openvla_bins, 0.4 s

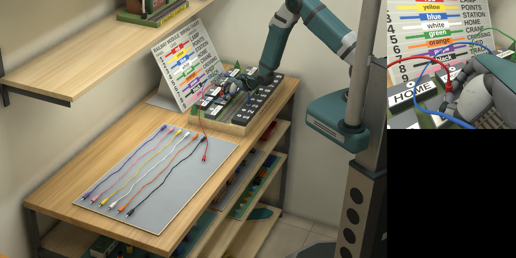R 115 -130 2545, -64 70 32, -21 -56 80, 1, tips 19 35 106, 18 57 108, 6 45 63. Base. Camera 2102, 0 -85 -52

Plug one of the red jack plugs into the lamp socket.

130 130 129 128 128 128 0 128 128 128 128 128 128 128 128 128 128 128 128
